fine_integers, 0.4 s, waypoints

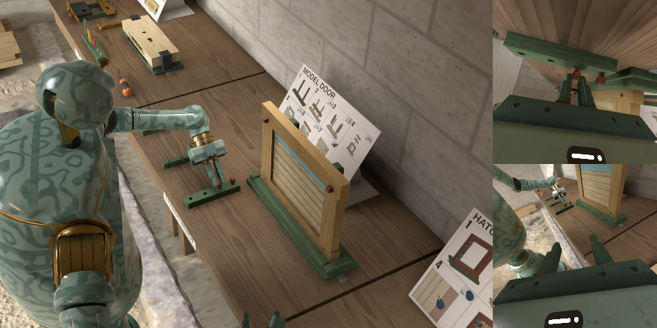R 387 -295 244, 15 93 -34, 99 -16 -1, 54. L 414 357 53, 20 -74 -64, 96 27 -1, 13. Base. Camera 187 -1024 1323, 17 74 -65, 98 -22 0
38740,-29498,24429,-16020,-13556,-11158,5391,41448,35665,5325,14201,18894,-6742,1274,0,0,0

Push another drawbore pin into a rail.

38753,-29508,24434,-16020,-13557,-11159,5391,41443,35459,8584,14176,18846,-6671,0,1,1,0
